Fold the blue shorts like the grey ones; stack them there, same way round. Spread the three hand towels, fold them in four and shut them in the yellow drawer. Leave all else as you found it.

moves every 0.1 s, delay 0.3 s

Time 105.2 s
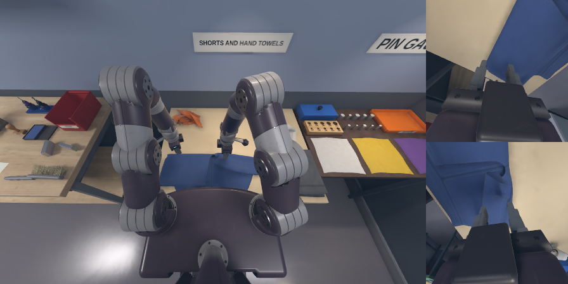C558 R522675345499600500500500600046e529553319 L456673351499600506528506404045e455550322 E500558

R537500502 L552499499498506499500
R536500500 L548500496498506499500
R536500498 L546501494499506499500
R536501497500500499497 L544502493499506499497
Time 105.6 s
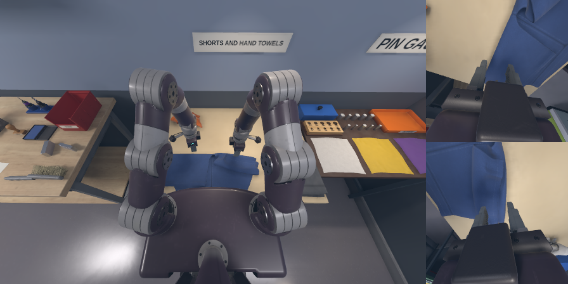C558 R537675347499600500500500600046e539552322 L477673353499600502520502402045e469552323 E500558

R537501496 L545504491500507499500
R537502496 L544506490500507499496
R536503495 L544508488500507499500
R533504495 L540508487500506499500
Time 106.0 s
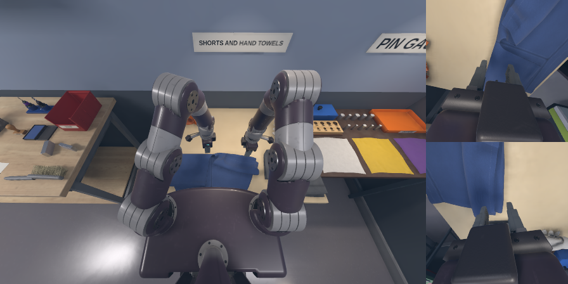C558 R552675347499600500500500600043e550552322 L496673351498600500511501401042e481554321 E500558

R527503496 L532506488500505499500
R518502497500500499497 L521504491
R508500498 L509502495500502498500
hold
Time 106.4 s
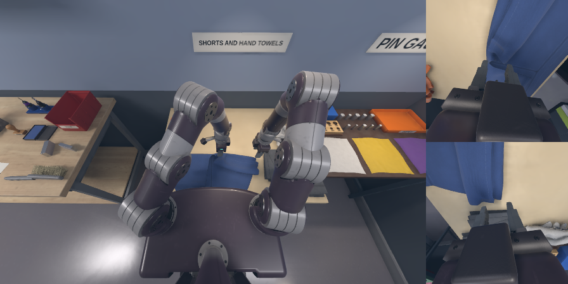C558 R566677346499600500500500600043e560554322 L513677347498600501502501400041e492559318 E500558

L499499499500500499500
hold
hold
L499499499
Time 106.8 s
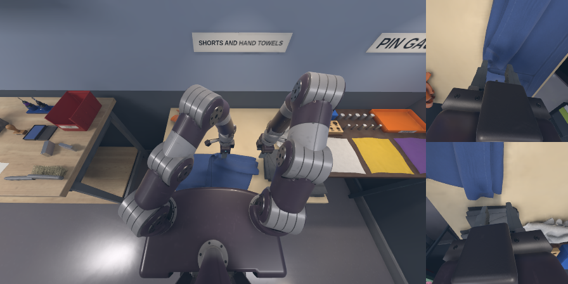C558 R570677345500600500500500600040e564554322 L517678345500600501500501400041e495560317 E500558

hold
hold
hold
hold
hold
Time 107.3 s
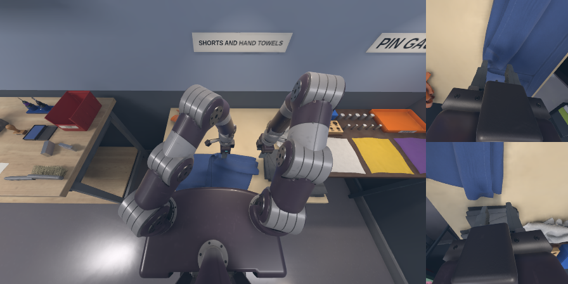C558 R570677345500600500500500600040e563554322 L517678345500600501500501400041e495560317 E500558

R498499499 L498499499
L497499499
hold
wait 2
R495516492500504500500 L504517504500507500497
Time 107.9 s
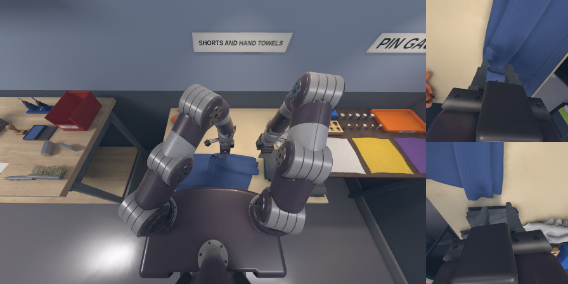C558 R569677345500600500500500600040e563554322 L517678345500600501500501400041e495560317 E500558

R491534485500508500497 L508534508499514500500
R489543482500510500500 L510543510499517500500
R490539484501509500500e499533513 L510539509500516500500e508523510
R494523488501506500500e499521505 L506524504501510499500
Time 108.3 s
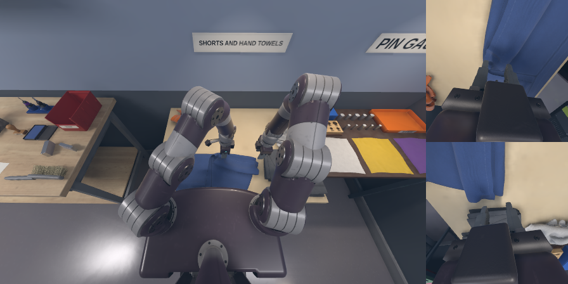C558 R568682344500600500504500600040e564556324 L518682347499600500493500400038e496562319 E500558

R497507493e499508499 L502509501e502509503
L499501499e501502502
Le500500501
L499500500500500500500
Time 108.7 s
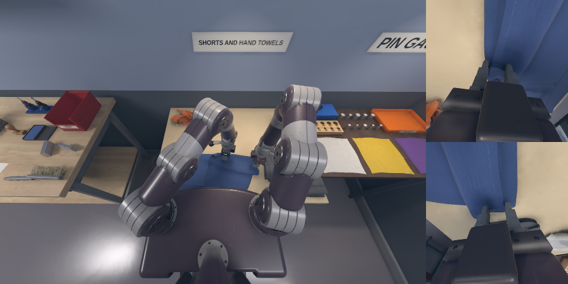C558 R565695337500600500515500599037e563568329 L521695349499600499476499403038e501575323 E500558

hold
L499499499
hold
hold
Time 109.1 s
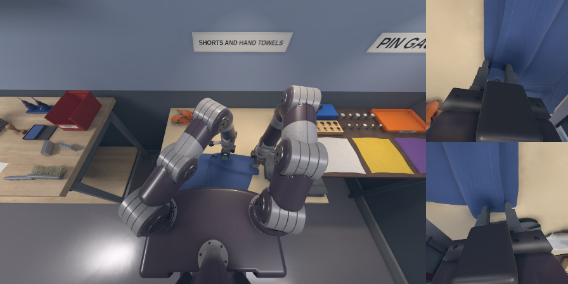C558 R565695338500600500515500599037e563568329 L521695350500600500476500403038e501576324 E500558

hold
R499501500 L500501499
R499504500 L500504499
R499505499 L499505499
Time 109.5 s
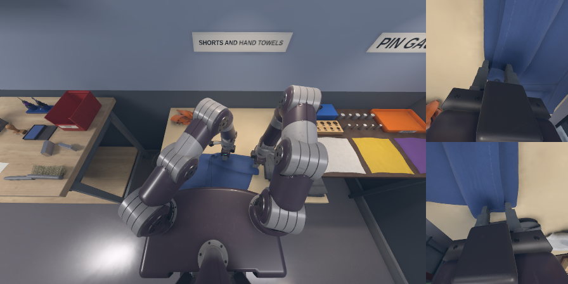C558 R565695338500600500514500599037e563568329 L521695350500600500476500403038e501576324 E500558

R499505498 L499505500
R499505499 L499505500500500500497
R499505500500500500500e500507498 L499505499e501504502
R499505499e500507497 L499505499e501502501
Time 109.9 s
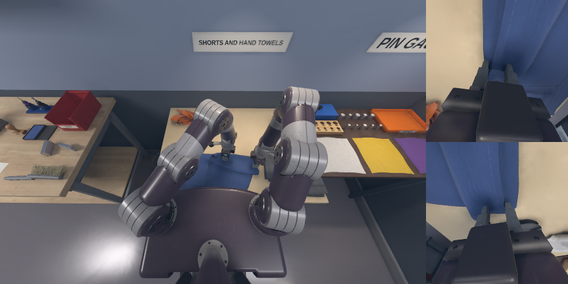C558 R565697338500600500514500599037e563570329 L521697349500600500476500403038e501577324 E500558

R500503499 L499503499
hold
hold
R499499499
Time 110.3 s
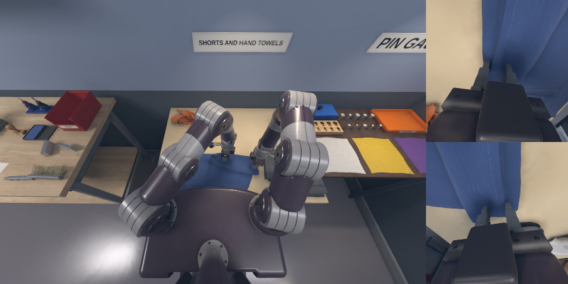C558 R565700338500600500514500599037e563573329 L521700350499600499476499403035e502580325 E500558

hold
R499500499 L500500499
R499501499500500500490 L500501499500500500490
R499501499500500500490 L499501499500500500490
L499500499500500500503
hold
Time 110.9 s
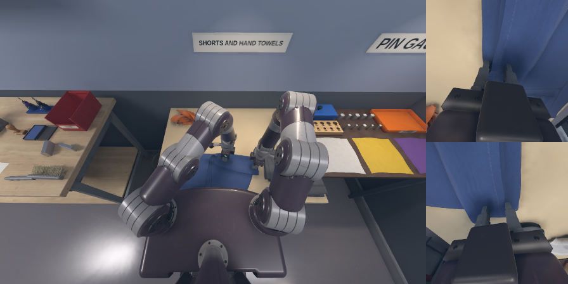C558 R565700338500600500514500599037e563573329 L522700350499600499476499403034e502580325 E500558

R499500499500500500492 L499499499500500500490
L499499499500500500490
hold
L499499499501500499503
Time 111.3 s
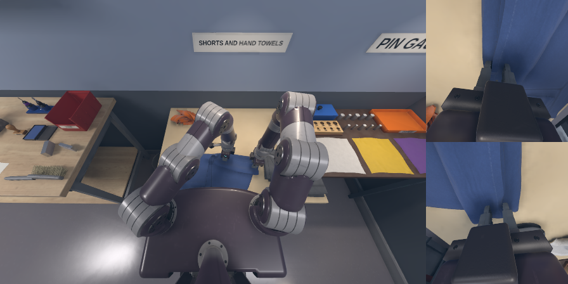C558 R565701338500600500514500599026e563574329 L522700350499600499476499403028e502581325 E500558

R499499500501500500492 L499500499501500499493
L499499500500500500490
R500499499500500500500
hold
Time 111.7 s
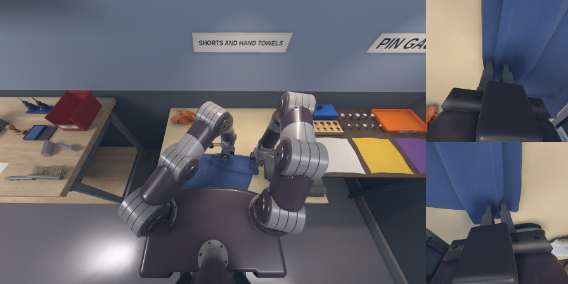C558 R565701338500600500514500599011e563574329 L521700349500600500476500403020e502580325 E500558

hold
R499499499500500500495 L499500499500500500494
R499499499500500500495 L499500499500500500494
hold
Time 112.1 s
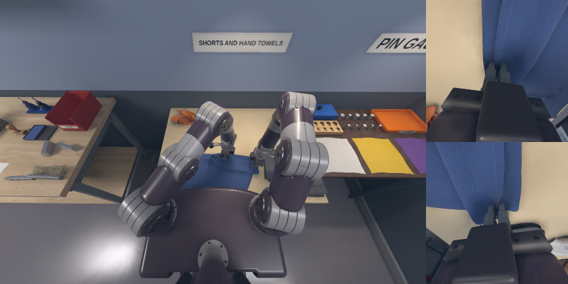C558 R565701338500600500514500599011e563574329 L521700350500600500476499403011e502581325 E500558

hold
hold
L500499499500500500490
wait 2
L499500499
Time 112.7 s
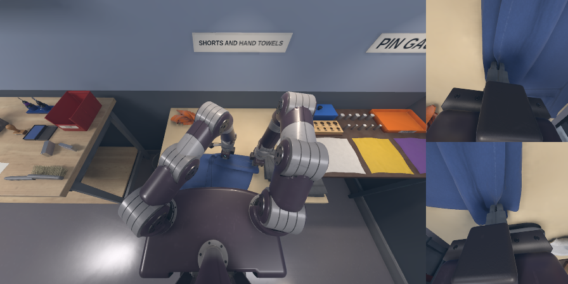C558 R565700338500600500514500599003e563574329 L521700350499600499476499403004e502581325 E500558

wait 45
R499494499 L499494499
R499488499 L499488499
R499485499e500486499 L499485500e498493498
R499485500e500487498 L499485499
R499485499e499488495 L499485499
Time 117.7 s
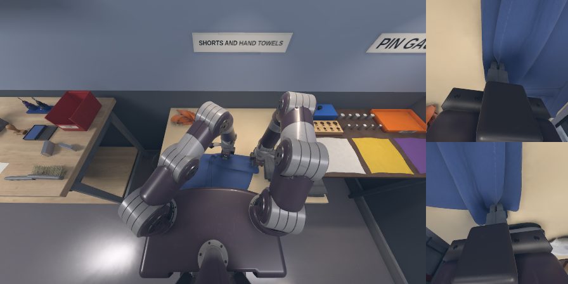C558 R565700338500600500514500599003e563573329 L521700349499600499476499403004e502580325 E500558

R500486499 L499486499
R500491499 L499490499
R499496499 L499496499
hold
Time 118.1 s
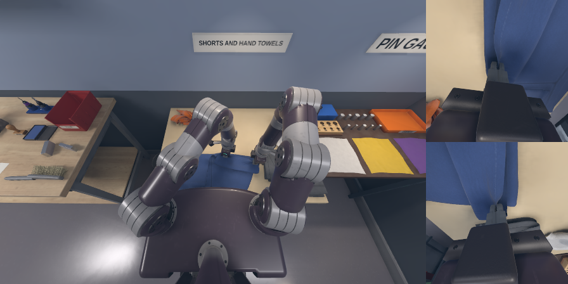C558 R565694338500600500514500599003e563567327 L521694349499600499476499403004e501575323 E500558

hold
R500493502500499500500 L499493499501499500500
R502486504 L499486499501498499500
R503478507500498500500 L498479500500497499500
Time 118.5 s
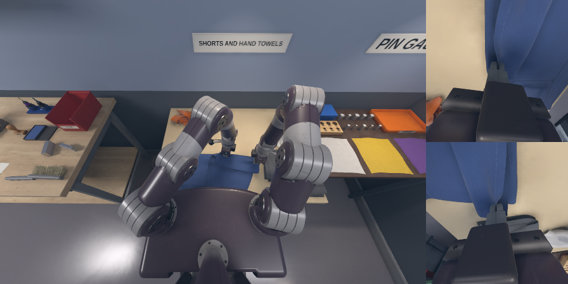C558 R565692338500600500514500599003e562566326 L521692350499600499476499403004e500574323 E500558

R503475509500497500500 L498476501500496500500
R503473512500497499500 L498474502500495500500
R504474512500497499500 L498474502500495500500
R504474513500497500500 L498475503500495500500
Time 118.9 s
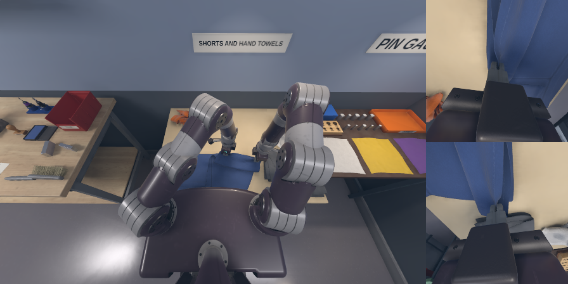C558 R566687340500600500513500599003e562562324 L521687350500600500478500402004e499570321 E500558

R503475515500497500500 L498475504500495500500
R503474519500497500500 L498474508500495500500
R503473522500497500500 L498473512500495500500
R503473523500497500500 L497474514500495500500
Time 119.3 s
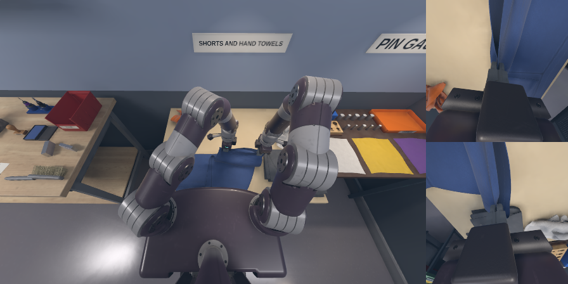C558 R568676345500600500508500600003e562554319 L521677351500600500485500401004e496562319 E500558

R503475523500497500500 L497475515500495500500
R503481518500497500500 L497481513500495501500
R503487512501497499500 L497488508500495501500
R503496501 L498497498
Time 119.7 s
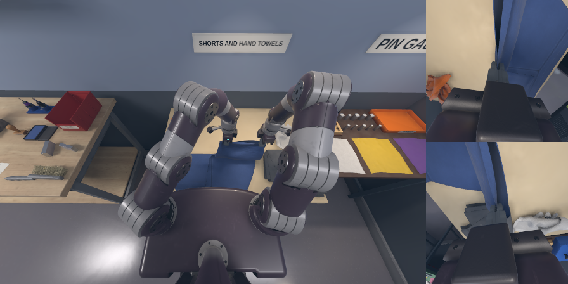C558 R570666354500600500504500600003e561550316 L521666356501600500493500400004e492557317 E500558

R502503490 L498503488
R501509478 L497509478
R501513471 L497513471
R500517466 L498517466
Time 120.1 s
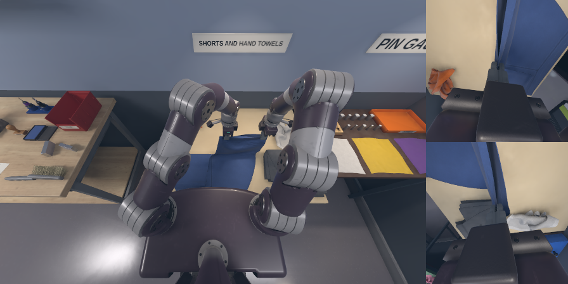C558 R571660359500600500500500600003e561549316 L521660359501600500499500400004e490556316 E500558

R500518467 L498518467500499501500
R500518470 L497519470
R500518475 L497519474
R500520477 L498520477
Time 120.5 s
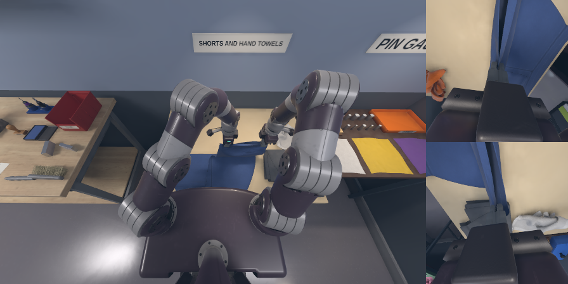C558 R571665349500600501500499600003e561548314 L521665349501600501499501400004e492554313 E500558

R501522478 L498522478
R501523478 L497523478
R501522479 L497523478
R500522479 L497523478
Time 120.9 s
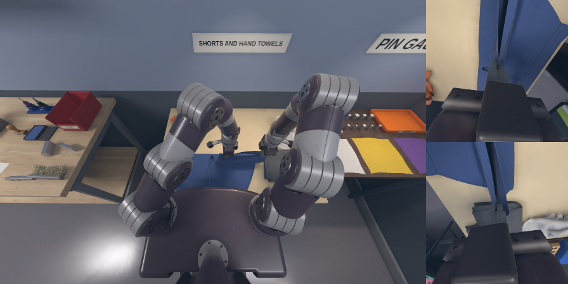C558 R571673339500600501500499600003e563551314 L521673339500600501500501400004e496556312 E500558

R500522479 L498523479
R500522480e511519512 L498523479e508508500
R500522480500500500500e512520513 L497523479
R501522480 L497523479
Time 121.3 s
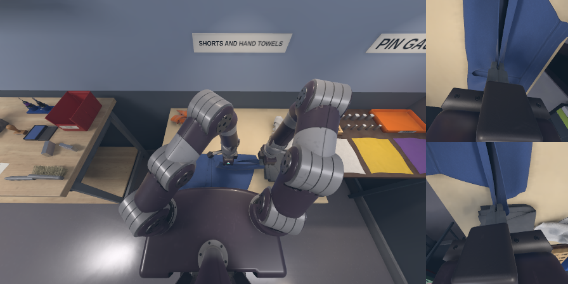C558 R571683330500600500500500600003e566557318 L520683331500600501500501400004e501560312 E500558

R500521480 L497522479
R500518483 L497519481
R500514487 L497515485
R500507492 L497508491
